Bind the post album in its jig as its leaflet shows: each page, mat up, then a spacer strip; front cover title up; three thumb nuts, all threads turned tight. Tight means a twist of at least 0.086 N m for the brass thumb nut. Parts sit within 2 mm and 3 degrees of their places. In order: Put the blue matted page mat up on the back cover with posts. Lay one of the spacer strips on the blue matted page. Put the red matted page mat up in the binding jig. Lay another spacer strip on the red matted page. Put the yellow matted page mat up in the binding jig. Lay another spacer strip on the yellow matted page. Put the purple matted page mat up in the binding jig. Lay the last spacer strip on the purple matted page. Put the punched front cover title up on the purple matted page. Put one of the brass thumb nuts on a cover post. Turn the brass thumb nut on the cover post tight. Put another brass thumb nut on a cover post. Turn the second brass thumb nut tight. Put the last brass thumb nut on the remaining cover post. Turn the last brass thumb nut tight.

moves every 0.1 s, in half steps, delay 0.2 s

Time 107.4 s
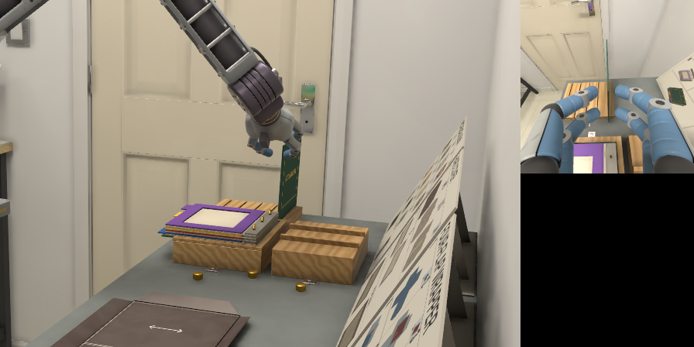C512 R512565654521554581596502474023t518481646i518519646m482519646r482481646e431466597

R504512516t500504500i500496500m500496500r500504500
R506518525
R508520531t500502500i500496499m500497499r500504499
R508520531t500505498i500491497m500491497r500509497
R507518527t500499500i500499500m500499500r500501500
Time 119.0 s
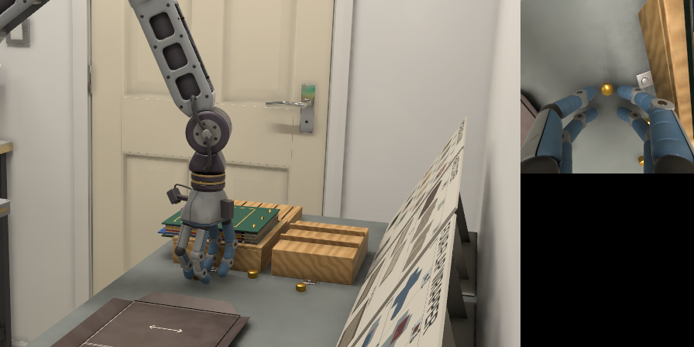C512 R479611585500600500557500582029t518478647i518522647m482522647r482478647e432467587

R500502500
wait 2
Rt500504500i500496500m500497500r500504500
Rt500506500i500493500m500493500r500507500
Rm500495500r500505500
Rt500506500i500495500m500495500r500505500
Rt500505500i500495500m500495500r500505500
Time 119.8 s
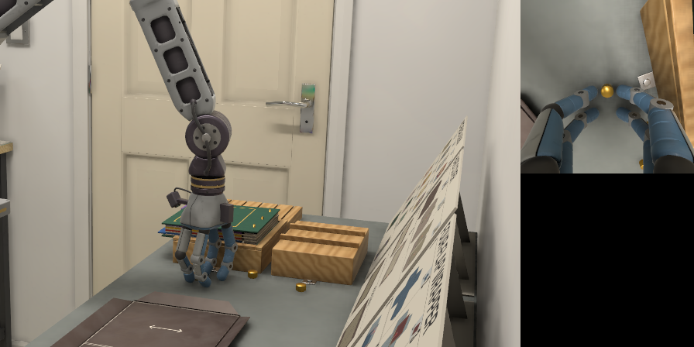C512 R479612585500600500557500582023t518481647i518520647m482520647r482480647e433468587

Rt500503499i500496499m500496499r500505499
Rt500507497i500489496m500491496r500510496
Rt500511494i500483492m500486493r500514493
R500496500m500487494r500513494
R500490500t500512495i500482492m500490496r500509496
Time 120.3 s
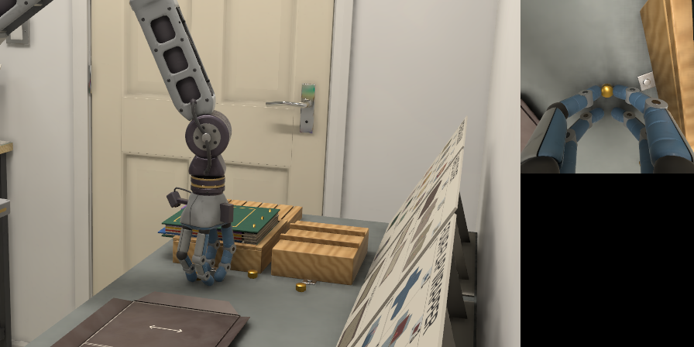C512 R479612585500600500557500582014t518485647i518515647m482512646r482488646e433468587

R500474500500502500500i500483493m500492497
R500452500500504500500
R500432500500516500500
R503420500501536499500
R507422504501560499500
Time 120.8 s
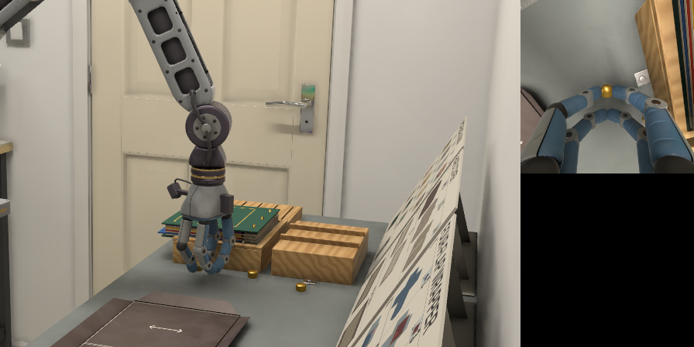C512 R479608585500600500558500581012t518486646i518514646m482506643r482494643e429464587

R513438510501582499500
R520460523501592499500
R530478535501594499500
R538492547503594500500
R540500551503594500500
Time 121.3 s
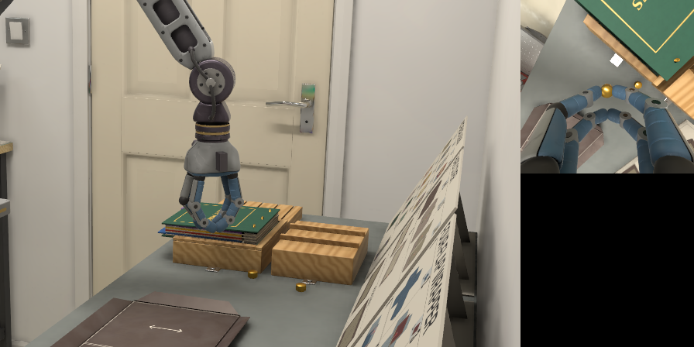C512 R482589588502600500594498534012t518486646i518514646m482506643r482494643e420455588

R538506552501592501500
R534510551503588503500
R525514542503572503500
R517512528500550503500
R508510517499530501500
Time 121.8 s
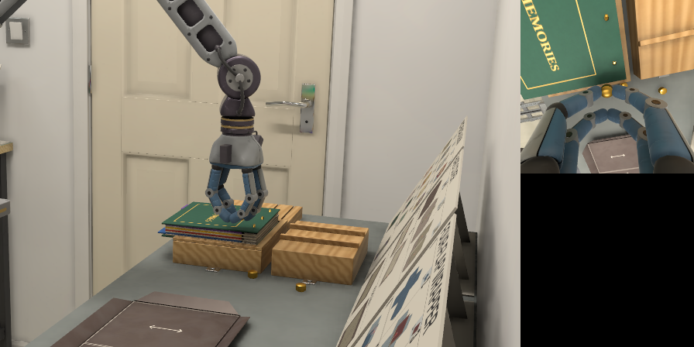C512 R491588600501600499591499458012t518486646i518514646m482506643r482494643e425460595

R504504507
R501500501501502499500
hold
hold
R487500496500490500500
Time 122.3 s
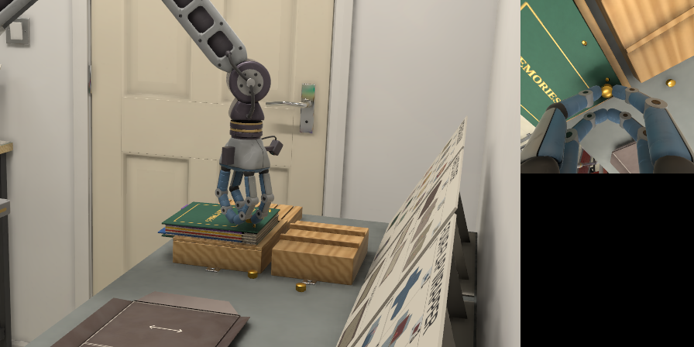C512 R495591605499600500572500430012t518486646i518514646m482506643r482494643e428463598

R472500491500478500500
R451500487500464500500
R434502484500452500500
R426500483500450500500
R428502487500454500500
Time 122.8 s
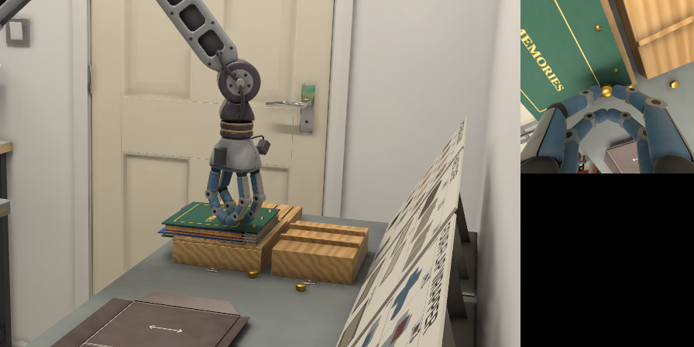C512 R489591604500600500582500442012t518486646i518514646m482506643r482494643e425460597

R431506498500468500500
R436510507499484501500
R452512511500494503500
R467514510
R482514507
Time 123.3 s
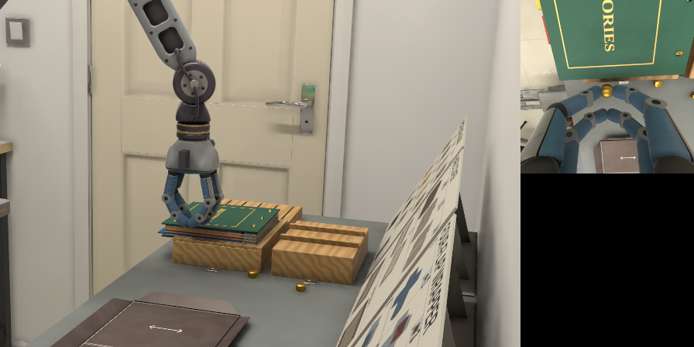C512 R470592602500600500596500473012t518486646i518514646m482506643r482494643e416452596

R492510506
R497506503
hold
hold
hold
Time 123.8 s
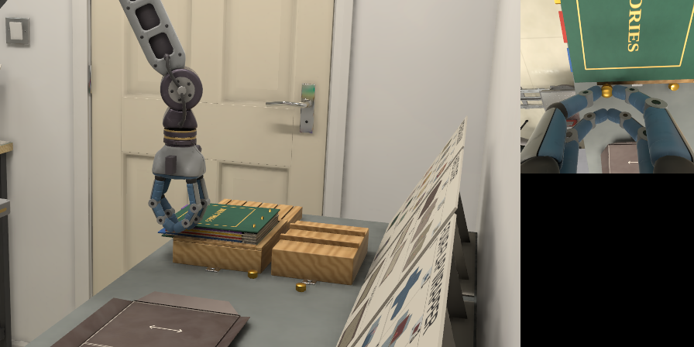C512 R465595604499600500597501474012t518486646i518514646m482506643r482494643e416452597

R506500503
R510500504
R507500504
R503500503
R501500504
hold
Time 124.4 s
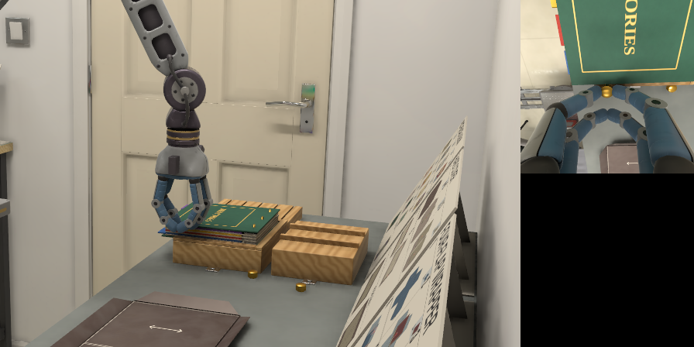C512 R466595604499600500597501474012t518486646i518514646m482506643r482494643e417453598

hold
hold
R504494499
R510488496
R527480493500506500500
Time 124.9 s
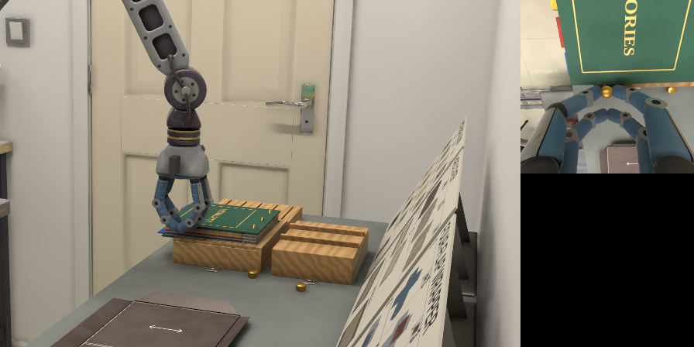C512 R466595605499600500597501474012t518486646i518514646m482506643r482494643e417453598

R547478493500516500500
R565484497500530500500
R579494503500542500500
R582500506499548499500
R576502506499546499500
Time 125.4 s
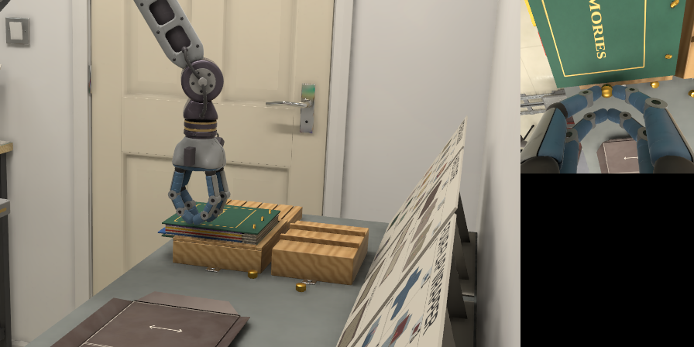C512 R476591604499600500593501462012t518486646i518514646m482506643r482494643e419454597

R559502506500536500500
R540502503500526500500
R518500501
R507500501500504497500
hold
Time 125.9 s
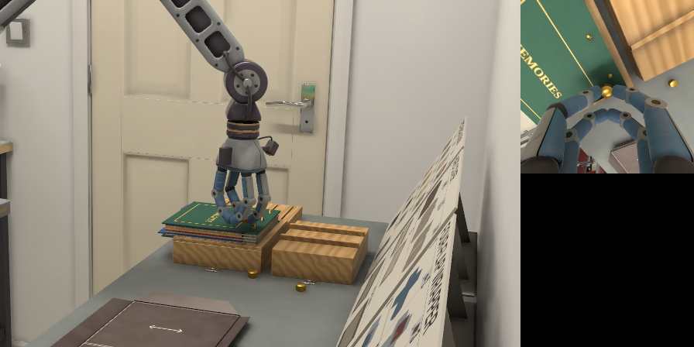C512 R494591605499600500573501432012t518486646i518514646m482506643r482494643e428463598

hold
hold
R503500503
R506502506
R507502507
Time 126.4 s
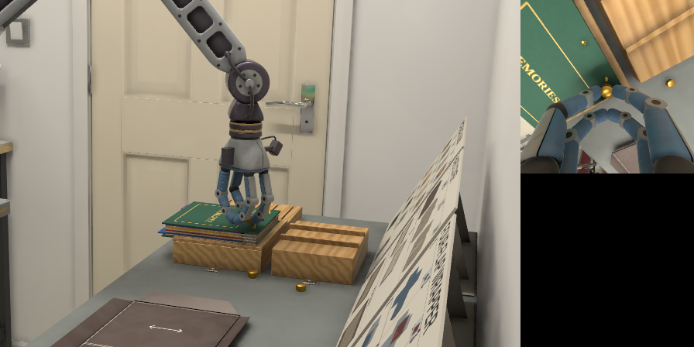C512 R495591605500600500572500430012t518486646i518514646m482506643r482494643e428463598

R508502508
R508502508
R506504506
R503504503
R501506501
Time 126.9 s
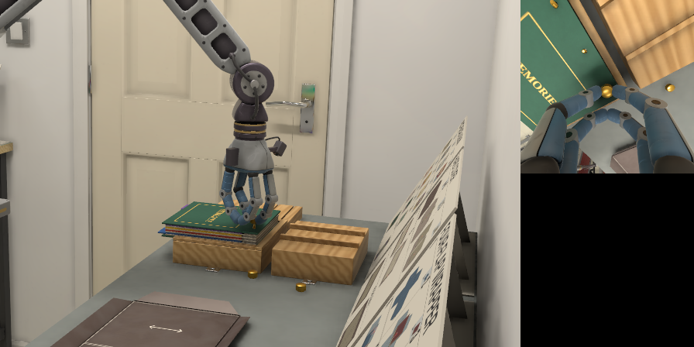C512 R497591607500600500572500430012t518486646i518514646m482506643r482494643e429464599

R500508500
R499508499
R500506500
hold
hold
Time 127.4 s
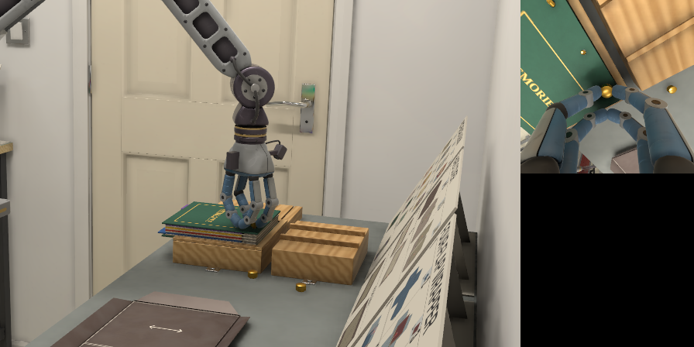C512 R497593607500600500572500430012t518486646i518514646m482506643r482494643e430465599

R494502506500550500500
R491502514500600500500
R493500518500618500500
R496502518500618500500
R501502518500620500500
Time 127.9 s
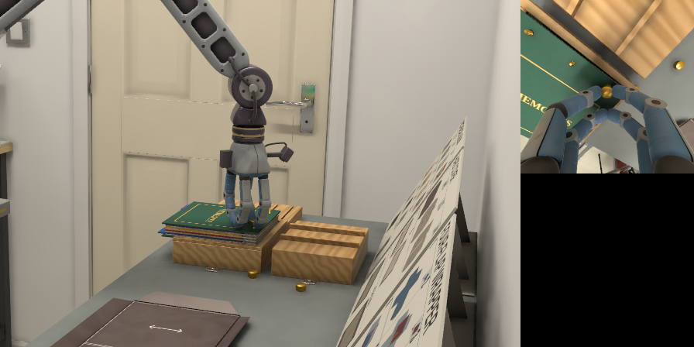C512 R496593609500600500532500405012t518486646i518514646m482506643r482494643e430465600

R506500517501620501500
R510500516501620501500
R511502514500616500500
R511502509500594500500
R508502506500566500500
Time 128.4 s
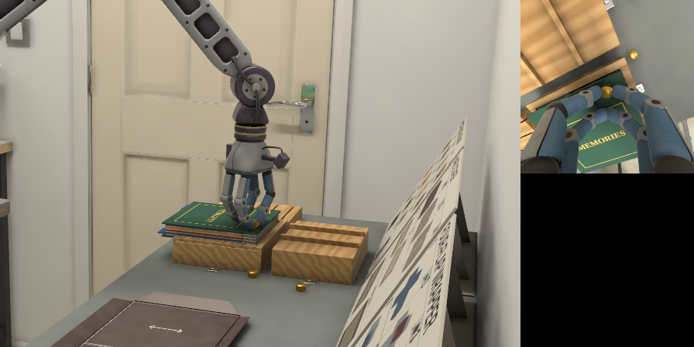C512 R497593614499600500429500430012t518486646i518514646m482506643r482494643e430466602

R504502501500536500500
hold
hold
hold
Rt500506498i500491497m500496499r500504499
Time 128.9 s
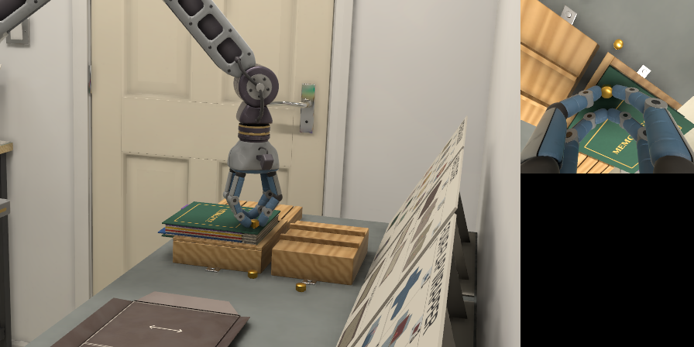C512 R499593615500600500406500465012t518486646i518514646m482506643r482494643e431467603

Rt500501500i500499500m500499500r500501500
Rt500499500i500501500m500501500r500499500
R500500500500492500500
R494498497500450500500t500499499i500501499m500501499r500499499
R487496493500406500500i500501500m500501500r500499500
R487494487500386500500t500497500i500503500m500503500r500497500
R490494484500382500500t500497500
R494494483500380500500t500498500i500501500m500504500r500496500
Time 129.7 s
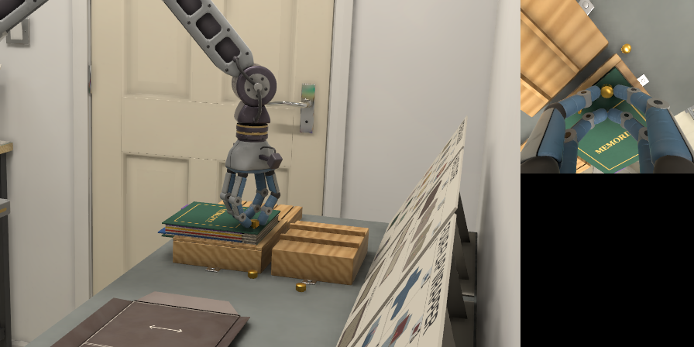C512 R497593614500600500425500434017t518483646i518516646m482508643r482492643e430466603

R497494483500380500500i500501500m500506502r500494502
R501496482500380500500m500507502r500493502
R504498482500382500500m500506502r500494502
R509500483500382500500m500504502r500496502
R513500487500380500500m500503501r500497501
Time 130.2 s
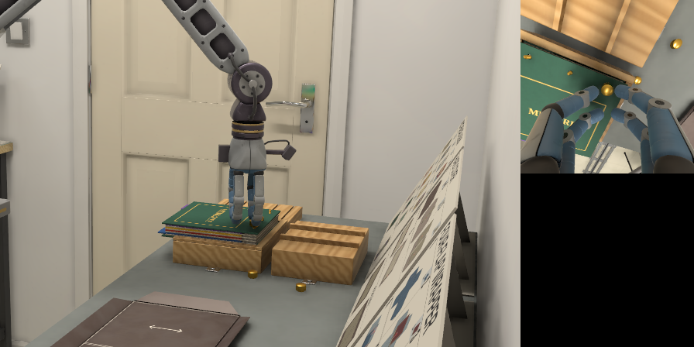C512 R496592610500600500516500401022t518481646i518519646m482513644r482487644e429464600

R516500490500380500500m500502501r500498501
R518498493500380500500
R518498496500380500500
R518500501500380500500
R517500506500382500500
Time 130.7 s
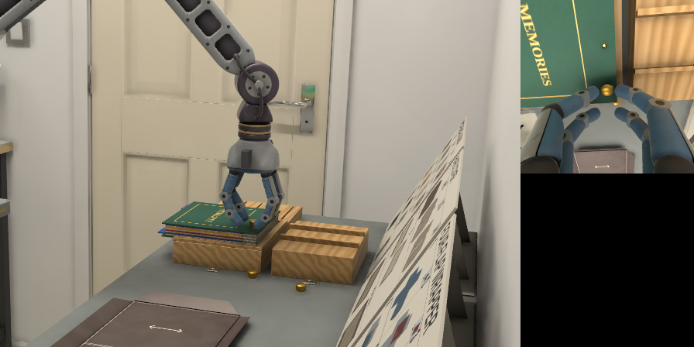C512 R499591606500600500598500482022t518481646i518519646m482519646r482481646e430466598

R516502510500382500500
R514500511499380499500
R510500516499380499500
R507498518500380500500
R504500518500382500500
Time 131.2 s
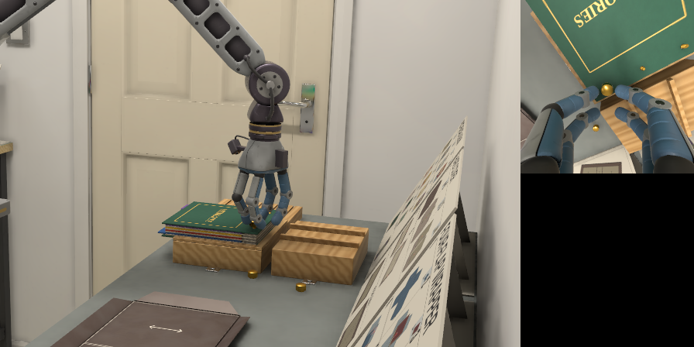C512 R504592608500600500559501580022t518481646i518519646m482519646r482481647e433468599

R499502518500382500500
R493504518500380500500
R490506516500380500500
R489506514500380500500
R486506511500380500500
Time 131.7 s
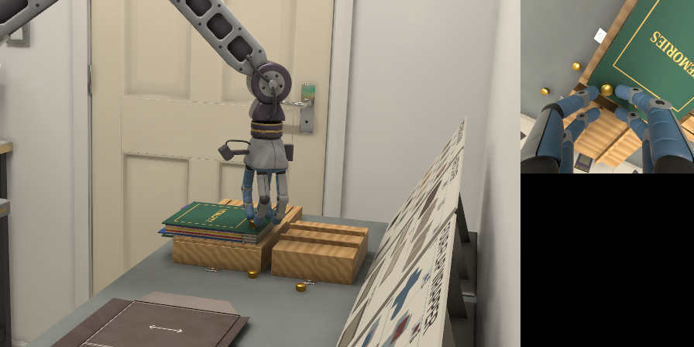C512 R504592613500600500454500589022t518481646i518519646m482519646r482481647e433469602

R484504507500390500500
R489502503500432500500
R496502501500474500500
hold
hold
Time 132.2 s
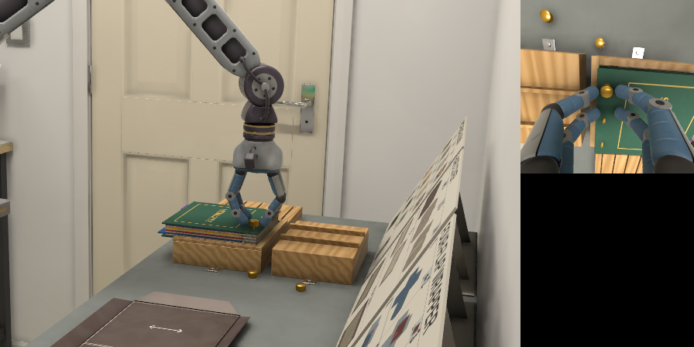C512 R501593615500600500401500515022t518481646i518519646m482519646r482481647e432468603

R501500499500502500500t500501500i500499500m500499500r500502500
Rt500504500i500495500m500495500r500505500
hold
Rt500504500i500495500m500495500r500505500
Rt500504500i500501500m500496500
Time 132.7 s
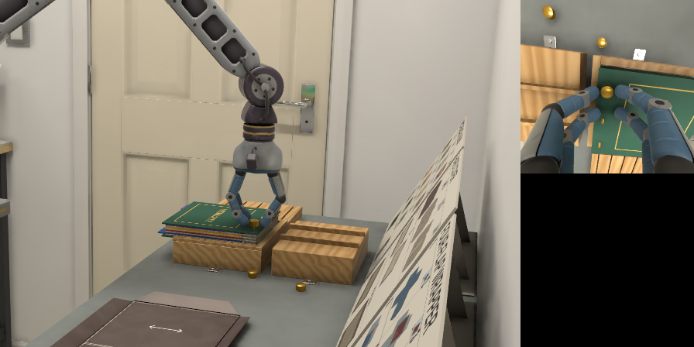C512 R501593615500600500401500510021t518482646i518519646m482518646r482482647e432468603

R501500501500508500500t501502499i500495498m500496498r500504498
R507500499500550500500t501506497i500489495m500491496r500509496
R514500494500594500500t500510495i500482492m500486493r500514493
R516500490500614500500i500484494
R513500487500618500500t500510496i500483493r500509496
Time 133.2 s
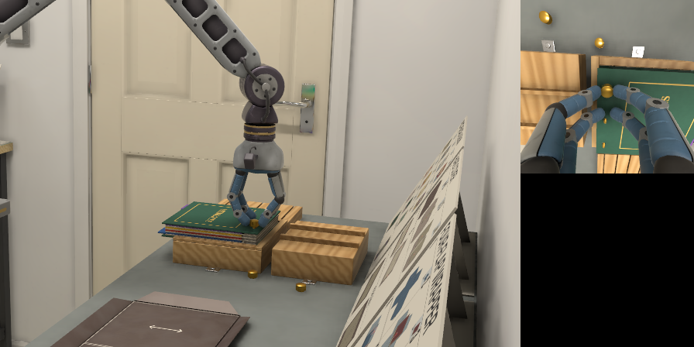C512 R501593615500600500403500526014t519485646i518515646m482510645r482490645e432468603

R510498484500620500500i500484494m500492497r500508497
R507498482500620500500
R503500480500620500500
R499500479500620500500
R494498480500620500500
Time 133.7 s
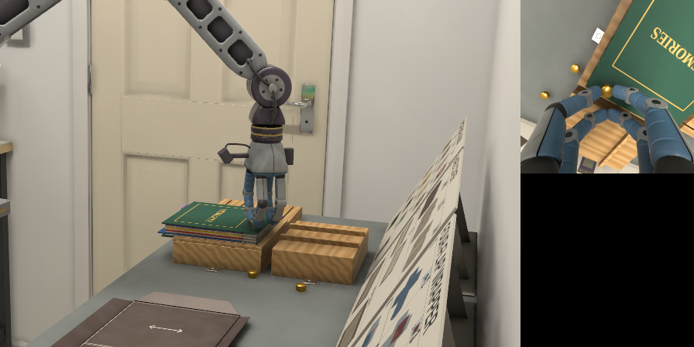C512 R504593612500600500468500595012t518486646i518514646m482506643r482494643e434470601

R490498484500618500500
R487500487500618500500
R486500489500620500500
R483498491500620500500
R483498497500620500500
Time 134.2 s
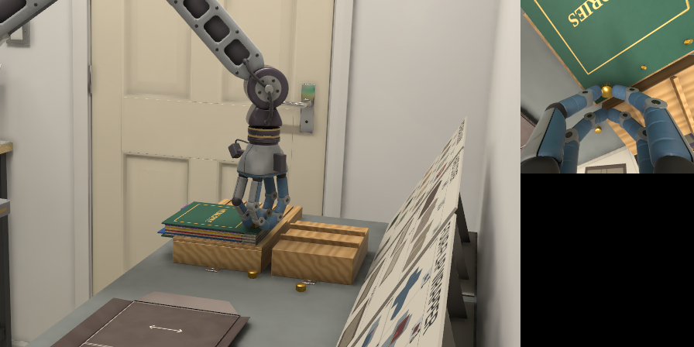C512 R503593607500600500579500562012t518486646i518514646m482506643r482494643e433468599

R482500501500620500500
R483500506500620500500
R484500510501620499500
R486498514501620499500
R490498516501618501500
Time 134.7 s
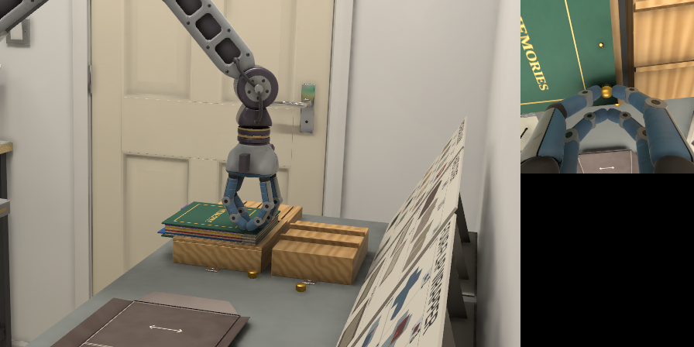C512 R498593606500600499590500455012t518486646i518514646m482506643r482494643e431466599

R493500518501618501500
R497500520500620500500
R501498518500620500500
R506500517500620500500
R510500516500618500500
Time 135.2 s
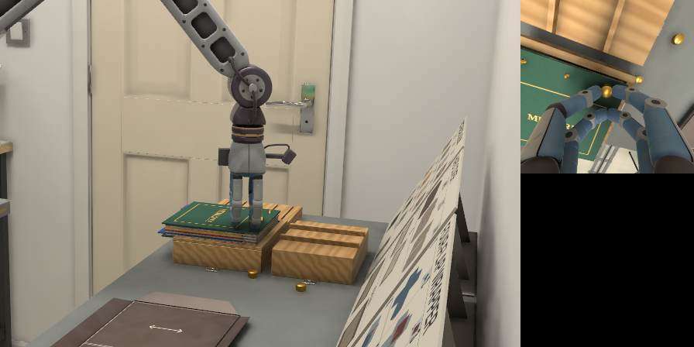C512 R496593611500600500499500400012t518486646i518514646m482506643r482494643e430465601

R511500514500614500500
R513498510500604500500
R510498504500564500500
R504500501500522500500i501484494
Ri501484494
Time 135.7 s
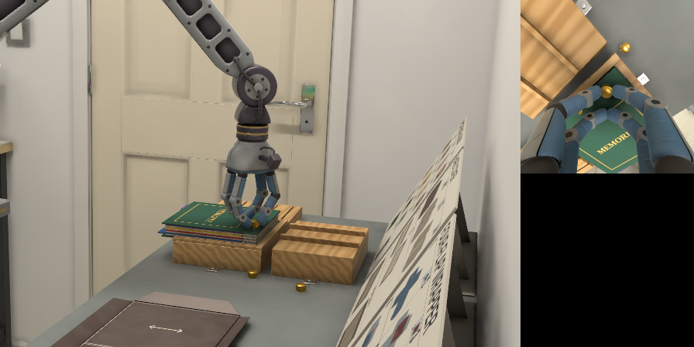C512 R498593614499600500417499445012t518486646i518514646m482506643r482494643e431467603

Ri501484494
Rt500508497i501488495m500494497r500506497
Rt500503499i500496498m500498499r500502499
Rt500499500i500501500m500501500r500499500
hold
R499500499500492500500t500499500m500501500r500499500
R493498496500450500500t500499500i500501500m500501500r500499500
R487496490500406500500t500497500i500502500m500503500r500497500
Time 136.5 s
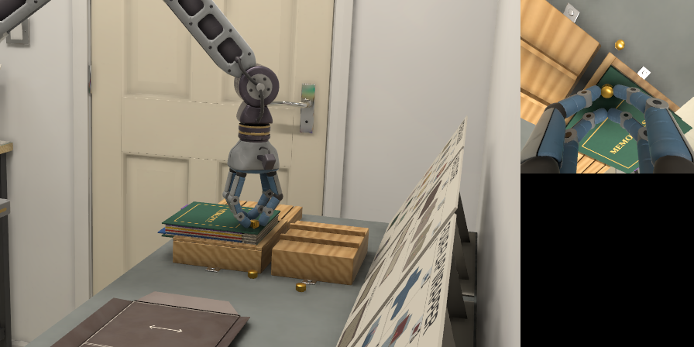C512 R498593615499600500408499460016t518484646i518516647m482507644r482493644e431467603

R487494487500386500500i500503500
R490494484500382500500i500502500
R494494483500380500500m500505501r500495501
R497496483500380500500m500507502r500493502
R501498482500382500500m500507502r500493502
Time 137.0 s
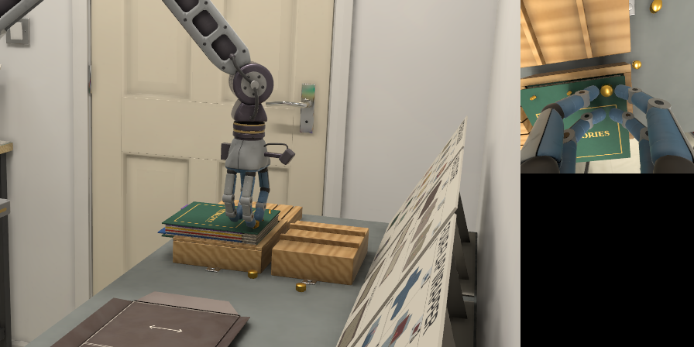C512 R496592612499600500464500407021t518481646i518519647m482510644r482490644e429465602

R507498482500382500500m500505502r500495502
R510500484500380500500m500503501r500497501
R513500487500380500500m500502501
R516500490500380500500
R517500494500380500500
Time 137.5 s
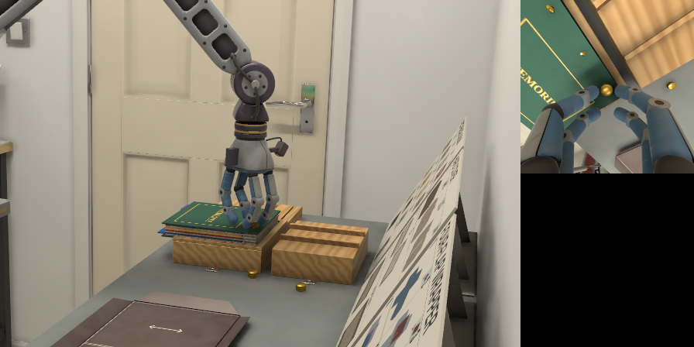C512 R497592607500600500576500435022t518481646i518519647m482518646r482482646e429464599

R518500499500380500500m500501500r500499500
R518500501500382500500
R517500506500382500500
R516500510500380500500
R514500514500380500500
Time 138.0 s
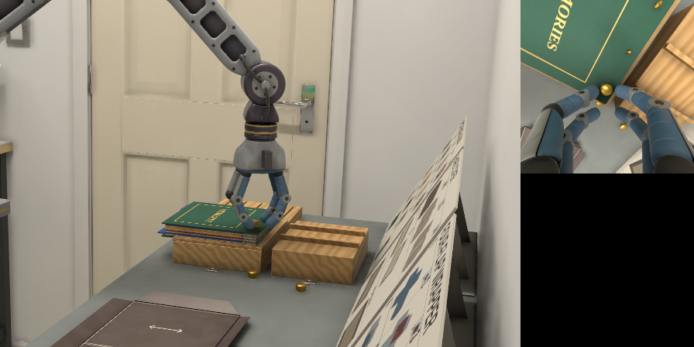C512 R502592606500600500592500540022t518481646i518519647m482519647r482481646e432467598

R510502516500380500500
R507500518500380500500
R501500518500382500500
R499502518500382500500
R494504517500380500500
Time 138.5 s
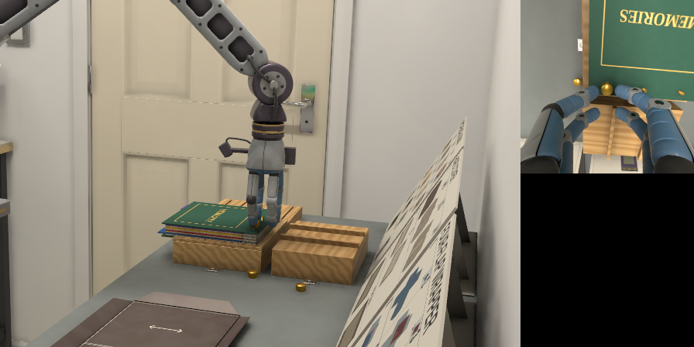C512 R505592610499600500504500600022t518481646i518519647m482519646r482481646e433469600

R490504516500380500500
R487504513500382500500
R484506510500382500500
R484506507501388499500
R489504503501430499500
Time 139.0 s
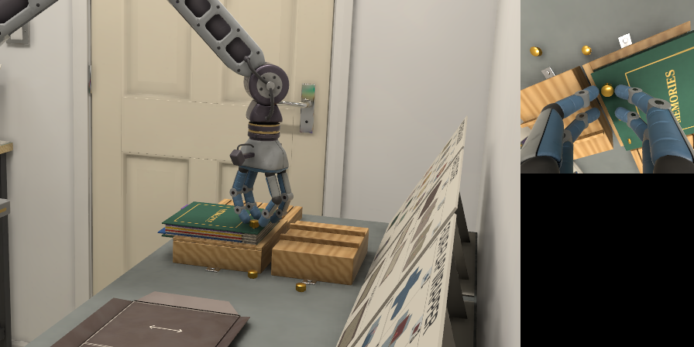C512 R502593614499600500412499547022t518481646i518519647m482519646r482481646e433469603

R496500501500474500500
hold
R500500500
Rt500501500i500498500m500499500r500501500
R501500499500502500500t500504500i500494500m500495500r500504500
hold
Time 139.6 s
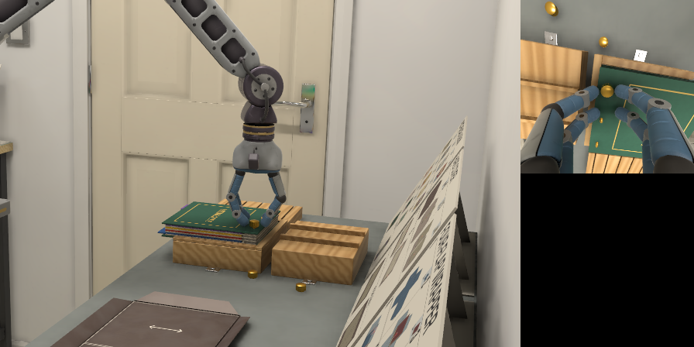C512 R501593615500600500400500506022t518481646i518519647m482519646r482481646e432468603

R500500500t500504500i500495499m500495500r500504500
Rt500504500i500500499m500496500r500504500
Rt500502499i500494498m500497499r500503499
R503500500500508500500t500506497i500488495m500491496r500508496
R507500499500550500500t500509496i500481493m500486494r500513494
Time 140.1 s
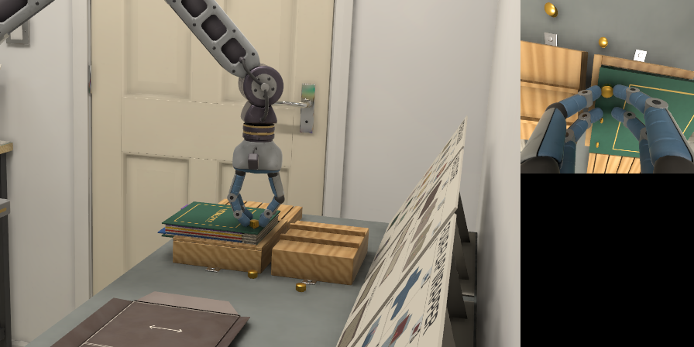C512 R501593615500600500400500507015t518485647i518516647m482513647r482486646e432468603

R514500494500594500500t500510496m500487494r500512495
R516500490500614500500t500510496i500482493r500509497
R513500487500618500500
R510500484500620500500t500510496
R507500482500620500500
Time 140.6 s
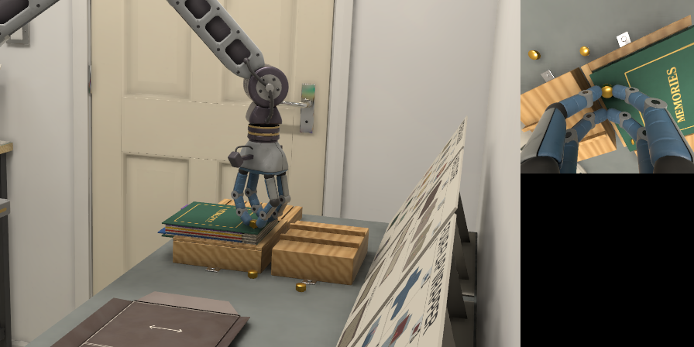C512 R503593614500600500420500561012t518486646i518514647m482505643r482493643e433469603

R503500480500620500500
R500500480500618500500
R494500480500618500500
R490500482500620500500
R487500484500620500500
